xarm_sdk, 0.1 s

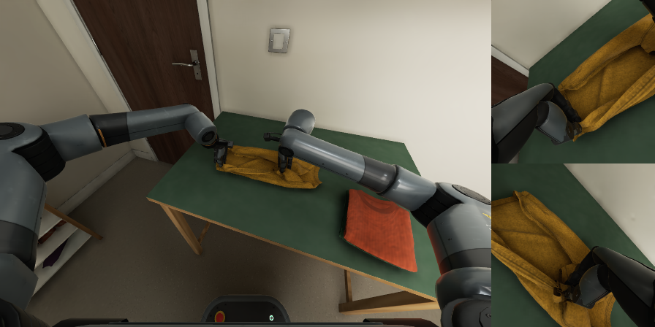R 572 -142 49, -31 3 -95, 94 -13 -31, 0, tips 16 32 123, 23 46 123, 6 46 124, -13 47 121. L 613 99 38, -15 4 -99, -96 23 16, 0, tips 17 -33 123, 23 -47 124, 6 -45 124, -13 -48 121. Base. Head 0 46. Camera 131 0 524, 70 0 -72, 0 -100 0
right.set_servo_cartesian([571.8, -142.2, 49.3, -161.7, 0.4, 82.6])
right.set_gripper_position(0)
right.move_thumb(15.9, 31.9, 123.4)
right.move_index(23.4, 46.0, 123.4)
right.move_middle(5.6, 45.9, 124.0)
right.move_ring(-12.6, 47.4, 121.1)
left.set_servo_cartesian([612.9, 98.7, 37.8, 171.0, 0.2, -103.2])
left.set_gripper_position(0)
left.move_thumb(16.5, -33.0, 122.9)
left.move_index(23.5, -47.1, 123.8)
left.move_middle(5.6, -45.4, 123.7)
left.move_ring(-12.6, -47.7, 121.4)
base.move(0.0, 0.0, 0.0)
head.move(0.0, 45.8)

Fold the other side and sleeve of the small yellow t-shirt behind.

right.set_servo_cartesian([580.8, -145.9, 48.9, -160.3, 0.4, 82.6])
right.move_thumb(20.1, 61.3, 111.4)
right.move_index(22.4, 31.3, 116.4)
right.move_middle(5.6, 39.3, 119.9)
right.move_ring(-12.7, 47.3, 121.1)
left.set_servo_cartesian([618.0, 96.9, 37.6, 170.0, -0.1, -103.2])
left.move_thumb(19.7, -60.3, 111.9)
left.move_index(22.5, -31.8, 116.6)
left.move_middle(5.6, -39.1, 120.2)
left.move_ring(-12.2, -48.5, 121.4)
head.move(-0.1, 45.8)
